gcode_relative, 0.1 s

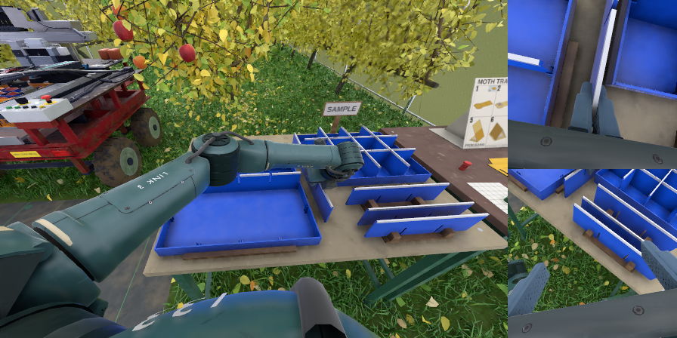R 337 -418 245, 50 58 -65, 87 -37 33, 110. L 583 -65 49, 45 16 -88, 34 -94 0, 4. Base. Camera 111 23 483, 73 20 -65, 27 -96 0

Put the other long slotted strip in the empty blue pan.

T2 G91 G1 X-0.1 Y-0.1 Z11.8 A0.0 B0.0 C0.0 S0.0
